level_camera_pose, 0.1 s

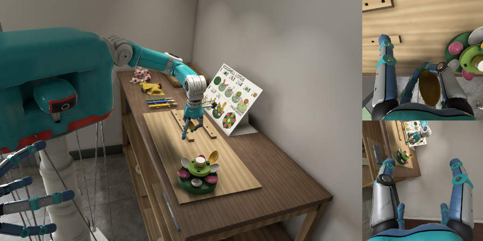R -206 340 322, 63 24 74, 76 -37 -53, 126, tips 0 -73 123, 72 0 123, 0 72 123, -72 0 123. L 96 593 955, 6 99 15, 85 3 -52, 9, tips 0 10 123, 81 0 120, 0 -13 122, -76 0 122. Base. Camera 769, 4 51 86, 100 -8 0
R449585331563524574576463447126t500500500i500500500m500500500r500500500 L524648489506599515585503448009t500500500i500500500m500500500r500500500 B500500500

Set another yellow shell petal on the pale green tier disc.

R448585331563524574576463447126 L527644474502599514592504462000t500480487i504500497m500526482
